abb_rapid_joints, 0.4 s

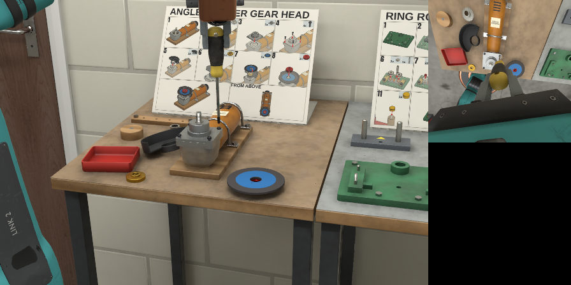R joints 41 -14 96 0 97 133, 395 -294 270, 0 0 -100, 11 -99 0, 31. Camera -780 -347 532, 92 5 -38, 4 -100 -3
MoveAbsJ [41.3,-13.6,96.1,-0.1,97.1,132.6], vmax, fine, tool0;
g_MoveTo 30.9;

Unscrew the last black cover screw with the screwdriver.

MoveAbsJ [41.2,-13.6,97.3,-0.1,96.3,165.7], vmax, fine, tool0;
g_MoveTo 21.6;
